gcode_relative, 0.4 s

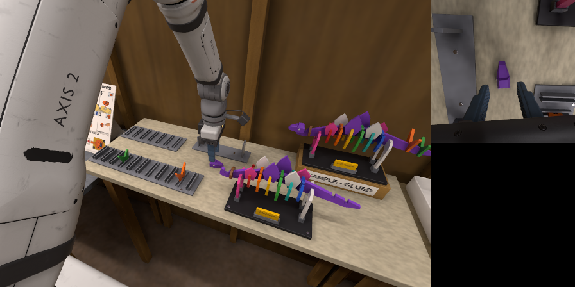R 573 10 47, 0 0 -100, -99 -12 0, 40. Base. Camera 109 -178 471, 74 29 -61, 37 -93 1

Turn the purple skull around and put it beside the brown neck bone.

G91 G1 X-0.5 Y-0.9 Z-23.3
